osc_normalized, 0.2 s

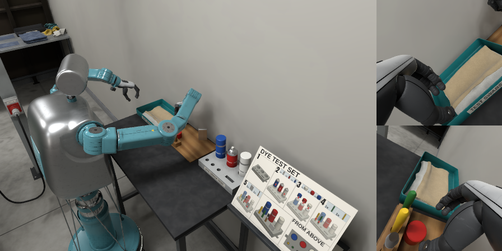R 584 -82 138, -18 5 -98, 27 96 0, 63, tips 15 8 124, 21 86 125, 4 85 125. L 460 230 191, 14 -1 -99, -99 9 -14, 33, tips 15 -23 124, 21 -71 125, 4 -71 125. Base. Camera -149 -1219 1038, 47 67 -57, 80 -60 -4

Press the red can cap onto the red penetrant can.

[-0.011, 0.076, -0.086, -0.001, 0.000, 0.114, -0.31, 0.000, 0.000, 0.000, 0.000, 0.000, 0.000, 0.000, 0.000, 0.000, 0.000, 0.000, 0.000, 0.000, 0.000, 0.000, 0.31, 0.000, 0.000, 0.000, 0.000, 0.000, 0.000, 0.000, 0.000, 0.000, 0.000, 0.000, 0.000]
